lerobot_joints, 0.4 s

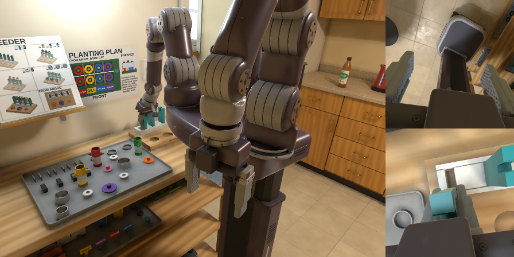R joints 100 24 66 76 -32 -15 16, 16 -614 992, 6 -47 -88, -99 -12 0, 19. L joints 17 -7 18 134 0 35 0, 278 255 1214, 0 0 -100, 29 -96 0, 94. Torso joints 908. Base. Camera 551 548 1538, -54 -73 -42, -81 58 3
{"right_j1.pos": 100.0, "right_j2.pos": 23.6, "right_j3.pos": 66.2, "right_j4.pos": 75.8, "right_j5.pos": -31.6, "right_j6.pos": -15.1, "right_j7.pos": 15.9, "right_grip.pos": 21, "left_j1.pos": 17.0, "left_j2.pos": -6.7, "left_j3.pos": 17.5, "left_j4.pos": 134.0, "left_j5.pos": -0.2, "left_j6.pos": 35.4, "left_j7.pos": 0.1, "left_grip.pos": 100, "t1.pos": 908.4, "forward.pos": 0.0, "left.pos": 0.0, "turn_left.pos": 0.0}

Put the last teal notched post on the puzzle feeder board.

{"right_j1.pos": 98.9, "right_j2.pos": 33.2, "right_j3.pos": 57.5, "right_j4.pos": 72.5, "right_j5.pos": -36.8, "right_j6.pos": -12.6, "right_j7.pos": 22.4, "right_grip.pos": 1, "left_j1.pos": 17.1, "left_j2.pos": -6.7, "left_j3.pos": 17.5, "left_j4.pos": 134.0, "left_j5.pos": -0.2, "left_j6.pos": 35.4, "left_j7.pos": 0.0, "left_grip.pos": 100, "t1.pos": 908.4, "forward.pos": 0.1, "left.pos": 0.0, "turn_left.pos": 0.0}
